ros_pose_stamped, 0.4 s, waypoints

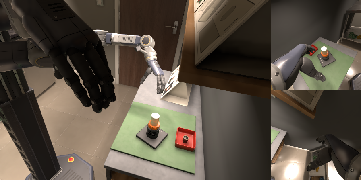R 546 -103 1422, 0 0 -100, 100 0 0, 96, tips 15 -12 123, 21 106 124, 4 106 125, -13 107 122, -28 104 102. L 438 420 1079, -5 -36 -93, -98 19 -2, 96, tips 15 12 123, 21 -105 124, 4 -106 126, -12 -107 122, -28 -103 103. Base. Camera 746 -267 1592, -40 70 -59, 84 53 6
right_pose: {position: {x: 0.5463, y: -0.1034, z: 1.4216}, orientation: {x: -0.707, y: -0.707, z: 0.002, w: 0.000}}
right_gripper: {position: 0.0960}
right_thumb: {thumb_x: 0.0149, thumb_y: -0.0120, thumb_z: 0.1231}
right_index: {index_x: 0.0211, index_y: 0.1056, index_z: 0.1242}
right_middle: {middle_x: 0.0039, middle_y: 0.1063, middle_z: 0.1253}
right_ring: {ring_x: -0.0126, ring_y: 0.1067, ring_z: 0.1216}
right_little: {little_x: -0.0281, little_y: 0.1044, little_z: 0.1022}
left_pose: {position: {x: 0.4384, y: 0.4205, z: 1.0785}, orientation: {x: 0.622, y: -0.761, z: 0.127, w: 0.137}}
left_gripper: {position: 0.0960}
left_thumb: {thumb_x: 0.0153, thumb_y: 0.0119, thumb_z: 0.1230}
left_index: {index_x: 0.0207, index_y: -0.1054, index_z: 0.1238}
left_middle: {middle_x: 0.0038, middle_y: -0.1059, middle_z: 0.1255}
left_ring: {ring_x: -0.0124, ring_y: -0.1066, ring_z: 0.1217}
left_little: {little_x: -0.0278, little_y: -0.1030, little_z: 0.1030}
base: {forward: 0.0000, left: 0.0000, turn_left: 0.000}

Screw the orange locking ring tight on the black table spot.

right_pose: {position: {x: 0.5467, y: -0.1035, z: 1.4216}, orientation: {x: -0.707, y: -0.707, z: 0.002, w: 0.000}}
left_pose: {position: {x: 0.4208, y: 0.4380, z: 1.0862}, orientation: {x: 0.662, y: -0.718, z: 0.145, w: 0.157}}
left_thumb: {thumb_x: 0.0153, thumb_y: 0.0120, thumb_z: 0.1229}
left_middle: {middle_x: 0.0037, middle_y: -0.1060, middle_z: 0.1255}
left_ring: {ring_x: -0.0123, ring_y: -0.1065, ring_z: 0.1218}
left_little: {little_x: -0.0284, little_y: -0.1037, little_z: 0.1022}
base: {forward: 0.0000, left: -0.0001, turn_left: 0.000}
